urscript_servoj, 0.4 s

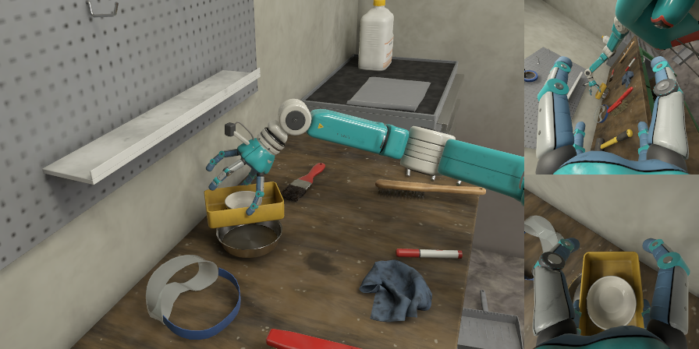R joints 24 80 3 63 -99 62 -58, 520 -735 138, 71 -12 -70, -60 -62 -51, 124, tips 0 -62 123, 61 0 123, 0 75 118, -76 0 118. L joints 49 22 -1 94 -59 94 -147, 408 93 251, -41 -91 -7, -88 42 -23, 126, tips 0 73 123, 73 0 123, 0 -73 123, -73 0 123. Torso joints 404. Camera 738 169 658, -28 -84 -47, -94 34 -4
servoj([0.4237, 1.4044, 0.0452, 1.0958, -1.7297, 1.0820, -1.0039]) # right
rq_move(5) # right
set_thumb([0.000, -0.062, 0.123]) # right
set_index([0.061, 0.000, 0.123]) # right
set_middle([0.000, 0.075, 0.118]) # right
set_ring([-0.076, 0.000, 0.118]) # right
servoj([0.8610, 0.3791, -0.0256, 1.6449, -1.0375, 1.6360, -2.5575]) # left
rq_move(0) # left
set_thumb([0.000, 0.073, 0.123]) # left
set_index([0.073, 0.000, 0.123]) # left
set_middle([0.000, -0.073, 0.123]) # left
set_ring([-0.073, 0.000, 0.123]) # left
set_torso([0.404])

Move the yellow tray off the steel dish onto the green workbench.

servoj([0.3210, 1.4303, 0.0957, 1.2372, -1.7415, 1.0727, -0.8888]) # right
rq_move(34) # right
set_middle([0.000, 0.021, 0.120]) # right
set_ring([-0.021, 0.000, 0.121]) # right
servoj([0.8599, 0.3792, -0.0253, 1.6457, -1.0374, 1.6362, -2.5578]) # left
